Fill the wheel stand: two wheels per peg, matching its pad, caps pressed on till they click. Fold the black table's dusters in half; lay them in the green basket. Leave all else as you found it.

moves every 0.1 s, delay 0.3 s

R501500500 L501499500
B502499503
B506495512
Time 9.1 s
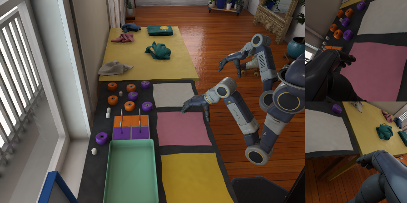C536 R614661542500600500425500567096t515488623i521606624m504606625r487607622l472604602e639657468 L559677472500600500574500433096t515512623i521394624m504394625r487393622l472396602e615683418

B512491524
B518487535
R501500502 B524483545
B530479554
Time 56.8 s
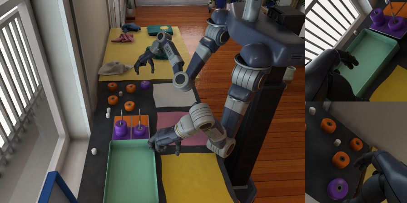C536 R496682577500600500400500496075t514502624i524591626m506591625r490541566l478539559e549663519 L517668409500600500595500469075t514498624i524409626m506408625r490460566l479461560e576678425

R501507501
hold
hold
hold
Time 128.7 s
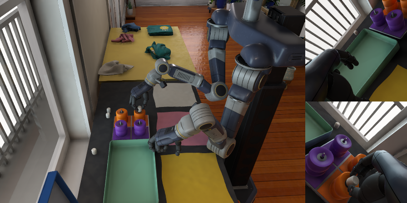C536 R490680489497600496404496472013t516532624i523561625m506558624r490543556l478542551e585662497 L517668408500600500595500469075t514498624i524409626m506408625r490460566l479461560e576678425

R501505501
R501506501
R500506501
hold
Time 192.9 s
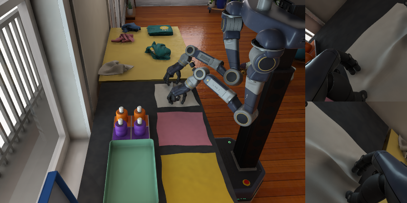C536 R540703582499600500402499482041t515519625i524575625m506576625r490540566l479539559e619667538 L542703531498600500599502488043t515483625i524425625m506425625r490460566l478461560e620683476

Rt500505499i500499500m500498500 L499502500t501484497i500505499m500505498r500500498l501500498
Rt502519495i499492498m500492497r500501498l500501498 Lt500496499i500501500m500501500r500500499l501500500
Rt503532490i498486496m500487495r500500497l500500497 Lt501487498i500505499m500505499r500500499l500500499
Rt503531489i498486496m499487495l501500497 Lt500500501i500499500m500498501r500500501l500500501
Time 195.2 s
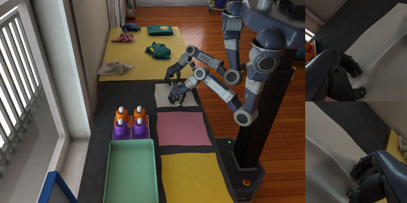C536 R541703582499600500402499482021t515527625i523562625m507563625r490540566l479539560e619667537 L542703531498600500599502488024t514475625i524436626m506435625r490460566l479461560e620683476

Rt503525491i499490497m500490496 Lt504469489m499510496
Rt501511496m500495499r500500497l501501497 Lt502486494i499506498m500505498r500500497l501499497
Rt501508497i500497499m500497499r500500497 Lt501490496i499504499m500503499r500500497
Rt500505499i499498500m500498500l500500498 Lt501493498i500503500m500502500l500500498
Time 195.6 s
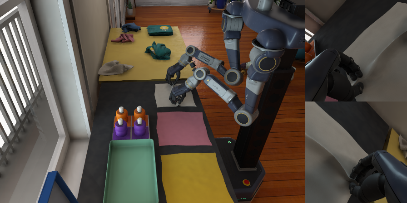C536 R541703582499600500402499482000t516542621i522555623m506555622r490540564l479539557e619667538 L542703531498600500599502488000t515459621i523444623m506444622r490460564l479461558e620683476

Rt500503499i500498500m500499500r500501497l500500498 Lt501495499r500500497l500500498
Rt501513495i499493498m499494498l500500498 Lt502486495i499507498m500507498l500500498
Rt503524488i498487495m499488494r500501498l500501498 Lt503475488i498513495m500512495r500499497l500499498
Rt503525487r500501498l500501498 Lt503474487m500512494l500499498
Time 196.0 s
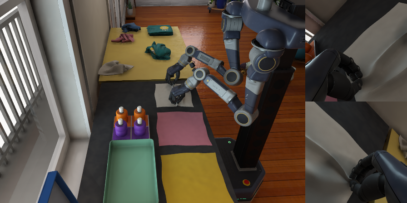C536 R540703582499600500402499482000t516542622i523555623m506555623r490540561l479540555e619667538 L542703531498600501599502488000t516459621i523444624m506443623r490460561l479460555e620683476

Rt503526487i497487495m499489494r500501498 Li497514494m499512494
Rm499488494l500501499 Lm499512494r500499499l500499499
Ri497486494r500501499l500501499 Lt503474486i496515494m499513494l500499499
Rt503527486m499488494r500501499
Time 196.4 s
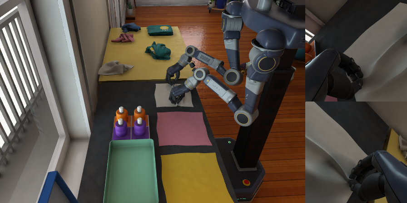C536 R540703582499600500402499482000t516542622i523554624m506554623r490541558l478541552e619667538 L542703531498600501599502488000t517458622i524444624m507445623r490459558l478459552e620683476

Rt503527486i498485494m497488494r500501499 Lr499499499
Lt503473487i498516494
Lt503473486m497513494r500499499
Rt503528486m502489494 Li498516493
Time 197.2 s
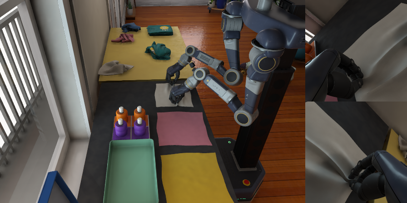C536 R540703582499600500402499482000t517542622i524553624m503550623r490543556l478542551e619667538 L542703531497600501599503488000t517457622i524445625m505446624r490457556l478458551e620683476

L502503499t501474487i496515494m496511494
L502501499t499490495i498503498m497501498r500501502l501501502
Rt503528485m502489494 L502500499t497514501i500486500m499485501r500502506l500501504
Ri493486494 L501499500t497526502i500480500m500479501r500502509l501502507
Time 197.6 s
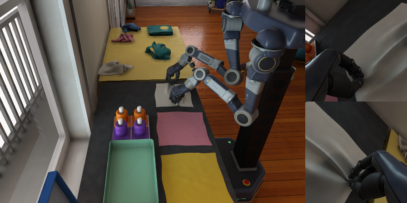C536 R540703582499600500402499482000t517543622i526553624m503550623r490543556l478542551e619667538 L542703531497600501599503488000t518457622i524445625m509446624r490457556l478458551e620683476

L500498500t497530502i500477500m500478501l501502506
Rt502528485i493485494m498488493 L500497500t499519501m499488501
L500496500t500507500i500495500m500496500r500500502l500500502
Ri495484493m498487493 L500496501t500500501l500500501
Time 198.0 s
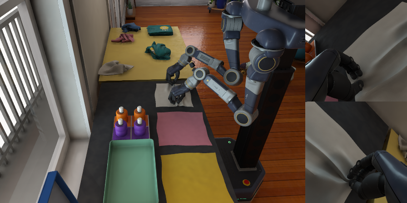C536 R540703582499600500402499482000t518543622i526553624m508551623r490543556l478542551e619667538 L542703531498600500599502488028t515473624i524430625m507430625r490460563l479460556e620683476

L500497501t500498500i500502500m500501500
Rt504529485i497483492 L499498500i500501500
L498499500t500499500
L497500500
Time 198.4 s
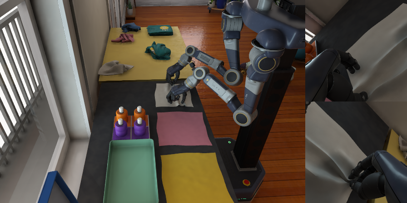C536 R540703581499600500402499482000t515543622i521553625m505550623r490543556l478542551e619667537 L542701531498600500599502488048t515485624i523422625m507422625r490460566l479461559e619683476

L497499500
L497499500
hold
hold
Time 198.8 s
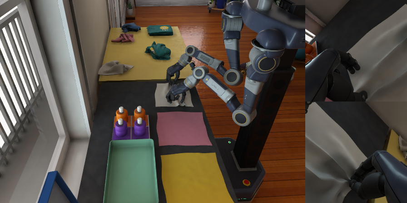C536 R540703581499600500402499482000t516542623i518555626m506549624r490543556l478542551e619667537 L541701531498600500599502488046t515484624i523422625m506423625r490460566l479461559e618683477

L500499501
hold
hold
hold
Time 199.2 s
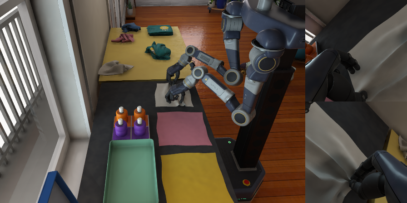C536 R540703581499600500402499482000t516542623i518555626m506549624r490543556l478542551e619667537 L540701531498600500599502488046t515484624i523422625m506423625r490460566l479461559e617683477

L503501501
Rt502525488i502483493m499491494 L505502501
Rt502521490i503485494m499493495 L504503501
Rt501519492i501487495m499494496 L502504500
Rt499517493i498488495 L501504500
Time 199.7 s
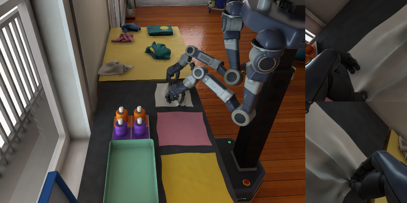C536 R540703581499600500402499482000t517542623i519555626m507550624r490543556l478542551e619667537 L541701531498600500599502488046t515484624i523422625m506423625r490460566l479461559e618683477

Rt499515494i497490496m499494497 L501504499
Rt499514495m499495498
hold
Rt499513495i498491496
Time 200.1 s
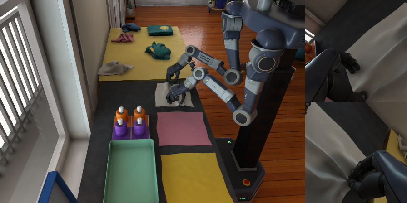C536 R540703582498600500402498482000t518542623i524554626m506550624r490543556l478542551e619667538 L541703531498600501599502488046t515484624i523422625m506423625r490460566l479461559e619683477

Rm500496497
Ri498491497 Lt500496500i500504500m500504500
Rt498512496m500496498 Lm500505500
Li500504500m500505500
Lt500495500i500504500m500505500
L500503500i500504500
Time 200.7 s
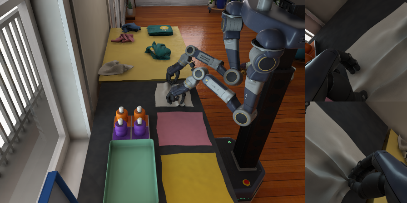C536 R540703582498600500402498482000t518542623i525554626m506551624r490543556l478542551e619667538 L541703531498600500599502488042t515483624i523425625m506426625r490460566l479461559e619683477

hold
Lt500498500i500499500
Lt500493499i500501500m500502499r500500499l500500499
Lt500495499m500500501r499500500l500500501
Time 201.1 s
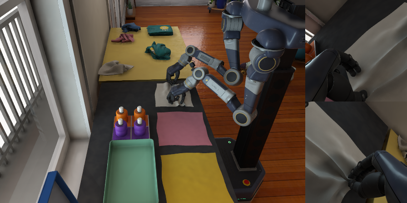C536 R540703582498600500402498483000t518542624i525554626m506551624r490543556l478542551e619667538 L541703531498600500599502488037t515482625i523429625m506431625r490460566l479461559e619683477

Lt500496499i500501500m500501500l500500501
Lt501490499i500502500m500503500r500500499l500500499
Lt501485498i500505499m500506498r500500497l501500497
Lt501483497m500506498
Lt501483497i499505499m500505498r500500497l501499497
Lt500501501i500496501m500494502r500500502l500500502
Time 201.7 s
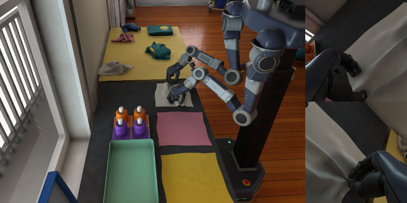C536 R540703582498600500402498483000t518542624i525554626m506551624r490543556l478542551e619667538 L541703531499600500599501488034t515482624i523431625m506433625r490460565l479461559e619683477

Lt500507502m500493502r500500502l500500502
Lt500510503i501494502
Lt499511502i501496501m500496501r500500501l500500501
Lt499511502r500500501l500500501
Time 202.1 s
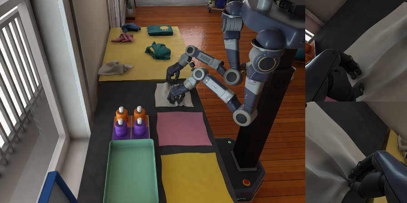C536 R540703582498600500402498482000t518542624i525554626m506551624r490543556l478542551e619667538 L541703531498600500599502488019t515468623i523434624m506435624r490460564l479461558e619683477

R501500500500500500500 L501500500500500500500t499511501m500499500
Lt499511501
Lt499509501i500501500
hold
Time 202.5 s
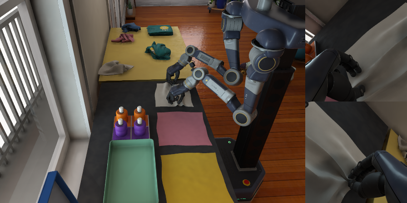C536 R540703582498600500402498482000t518542624i525554626m506551624r490543556l478542551e619667538 L540703531498600501599502488028t515473624i524429626m506430625r490460566l479461559e619683477

Lt500505501
Lt500503500i500502499m500501500
L500502500500500499500t500495500i500506500m500505500
L498504500500500498500t500493500
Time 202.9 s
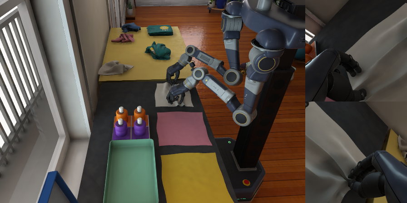C536 R540703582498600500402498483000t518542624i525554626m506551624r490543556l478542551e619667538 L540703531498600501599502488034t514479625i524430626m506430625r490460566l479461559e619683477

R500500500 L497504500i500505500m500505500
L496504500t501497499i500506500m500505500
L495504500i500506500m500505500
L494504500i500506500m500505500
L495504500500500500500m500505500
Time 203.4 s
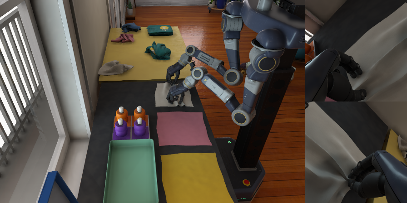C536 R540702582498600500402498482000t518542624i525555626m506551624r490543556l478542551e619667538 L540703532500600501599500488029t514480626i524436626m506436625r490460566l479461559e616683477

L495504500t502488498i499502499m500501499
Lt502481497i499504498m500503498r500500497l500500498
L498503499t503474495i498506497m500504497l501500497
Lr500500497
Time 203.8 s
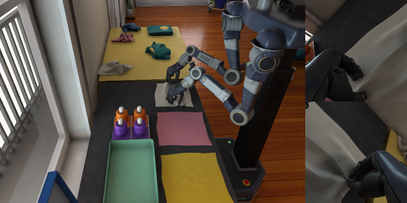C536 R540702582498600500402498482000t518542624i525555626m506551624r490543556l478542551e619667538 L538703532501600501599500488025t514484625i524444625m506443625r490460566l479461559e614682477

Lt502483496i499504499m500504499r500500497l501499497
Lt501491498i500503500r500500497
Lt501491498m500503500r500500497l500500498
Lt501490497i500504499m499503499r500500497l500500498
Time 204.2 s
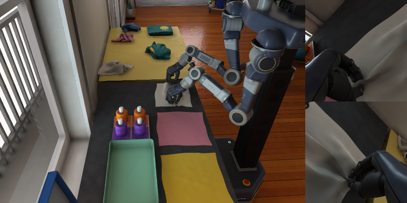C536 R540703582498600500402498482000t518542624i525554626m506551624r490543556l478542551e619667538 L537703532501600500599499488002t516465622i522449622m506447622r490460563l479461557e615683477

R500497500 L500498500t501489497i499505499m499505499l500500498
R500493500 L501494500i499506499r500499497l500499498
R499489501 L502489500t501489497l500499498
R499487500 L504486500t501487496i499507498m500505499
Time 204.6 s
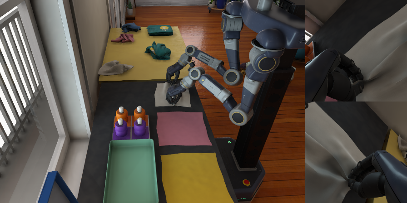C536 R540702582498600500402499482000t518542624i525555626m506551624r490543556l478542551e619667538 L537703532500600500599500488001t516464622i523450624m506448623r490460559l479460554e614683477

R499486500500500499500 L504486500t501489497m500504499r500499499l500499499
R499486500 L503486500t500491497i499505498m500503499
R499487500 L502486500t500493498i499504499m500502500r500498499
R499488500 L502486500499500500500t500495499i499503499m500501500
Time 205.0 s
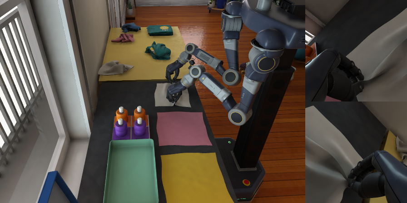C536 R539698582499600500402499482000t518542624i525555626m506551624r490543556l478542551e617668539 L538699531500600501599500488000t516465623i523451625m506450623r490459557l478459552e613682478

R499488501 L502487500t500497499i500502499r499499501l501500501
R499489501 L502488500t500497499r499500502l501501502
R500492500 L502492500t500498500i500502500m500500501r500501503l501501503
Lt499499500i500501500r500501504l500501503
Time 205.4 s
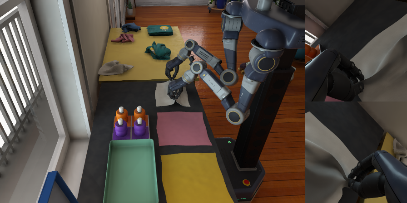C536 R538692582499600500402500482000t518542624i525555626m506551624r490543556l478542551e614669540 L539693531500600500599500488000t516466624i523451625m506450624r490457556l478458551e609682478

L501499500r500501504l500501503
Li499502499
Lr500501502l501501502
Lr500501502
